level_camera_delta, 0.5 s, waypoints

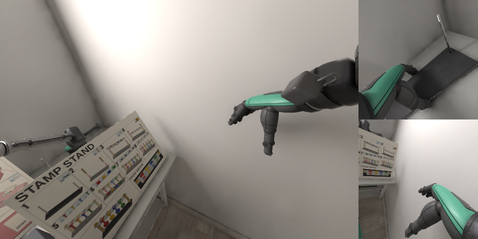R 178 220 238, -1 100 1, -36 -1 93, 96, tips 15 -12 123, 21 106 124, 4 106 125, -13 107 122, -28 104 102. L -527 550 443, 0 100 0, 88 0 -48, 84, tips 21 -4 126, 22 -103 124, 5 -102 125, -10 -42 56, -22 -42 51. Base. Head 9 31. Camera 564, -1 59 81, 100 1 0

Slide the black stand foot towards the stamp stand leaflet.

R501500500500500500500 L513500496500501501485t496474498i500522503m501520500r500500500l501501501 B500500500 E500500
